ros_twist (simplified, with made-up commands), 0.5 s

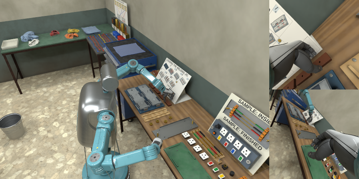R 392 -437 191, 15 21 -97, 55 79 26, 22, tips 15 29 124, 22 65 125, 4 65 125. L 656 204 45, 0 0 -100, -97 -25 0, 48, tips 15 -16 125, 21 -78 126, 4 -78 126. Base. Camera 173 -1203 1198, 10 81 -57, 99 -15 -4

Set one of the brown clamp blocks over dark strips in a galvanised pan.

right_twist: {linear: {x: 0.000, y: 0.000, z: 0.000}, angular: {x: 0.00, y: 0.00, z: 0.00}}
right_gripper: {position: 0.022}
right_thumb: {thumb_x: 0.000, thumb_y: 0.000, thumb_z: 0.000}
right_index: {index_x: 0.000, index_y: 0.000, index_z: 0.000}
right_middle: {middle_x: 0.000, middle_y: 0.000, middle_z: 0.000}
left_twist: {linear: {x: 0.000, y: -0.001, z: -0.015}, angular: {x: 0.00, y: 0.01, z: 0.01}}
left_gripper: {position: 0.048}
left_thumb: {thumb_x: 0.000, thumb_y: 0.000, thumb_z: 0.000}
left_index: {index_x: 0.000, index_y: 0.000, index_z: 0.000}
left_middle: {middle_x: 0.000, middle_y: 0.000, middle_z: 0.000}
cmd_vel: {linear: {x: 0.000, y: 0.000}, angular: {z: 0.000}}
